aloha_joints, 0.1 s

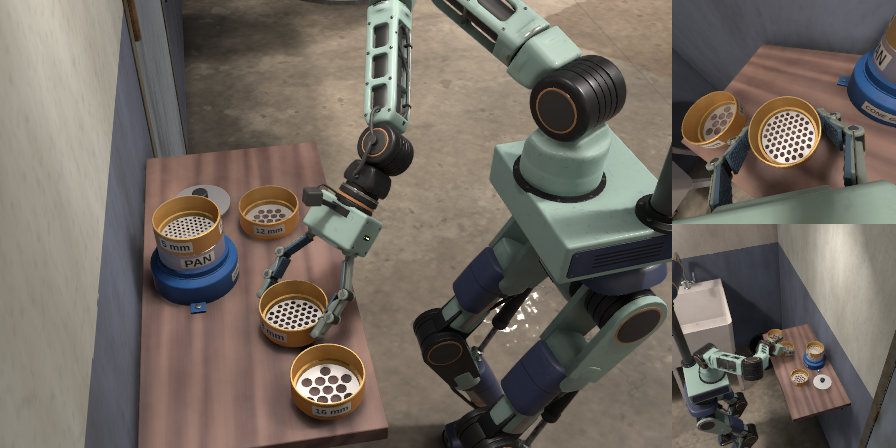R joints 64 66 68 141 -150 33 -95, 503 98 884, 62 40 -68, 54 -84 0, 104. Torso joints 348. Camera 628 863 1748, -18 -72 -67, -97 25 0
[1.113, 1.149, 1.191, 2.458, -2.625, 0.577, -1.657, 0.75, 0.348]

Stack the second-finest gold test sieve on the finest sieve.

[1.138, 1.048, 1.255, 2.460, -2.535, 0.536, -1.632, 0.68, 0.348]
